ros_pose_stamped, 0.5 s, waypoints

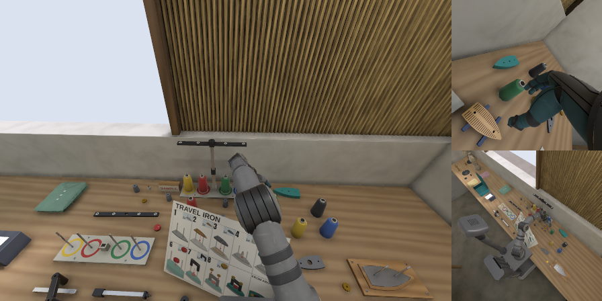R 573 33 948, 0 0 -100, 15 -99 0, 60, tips 13 3 104, 18 75 105, 3 76 105. Base. Camera 27 163 1575, 80 3 -59, 4 -100 0
pose: {position: {x: 0.5727, y: 0.0330, z: 0.9480}, orientation: {x: 0.997, y: 0.077, z: 0.001, w: 0.002}}
gripper: {position: 0.0596}
thumb: {thumb_x: 0.0126, thumb_y: 0.0032, thumb_z: 0.1042}
index: {index_x: 0.0177, index_y: 0.0753, index_z: 0.1052}
middle: {middle_x: 0.0035, middle_y: 0.0756, middle_z: 0.1053}
base: {forward: 0.0000, left: 0.0000, turn_left: 0.000}

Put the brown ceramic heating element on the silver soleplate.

pose: {position: {x: 0.5700, y: 0.0634, z: 0.8277}, orientation: {x: 1.000, y: 0.028, z: -0.001, w: -0.001}}
gripper: {position: 0.0599}
thumb: {thumb_x: 0.0127, thumb_y: 0.0030, thumb_z: 0.1042}
index: {index_x: 0.0177, index_y: 0.0754, index_z: 0.1051}
middle: {middle_x: 0.0035, middle_y: 0.0762, middle_z: 0.1053}
base: {forward: 0.0001, left: 0.0001, turn_left: 0.000}
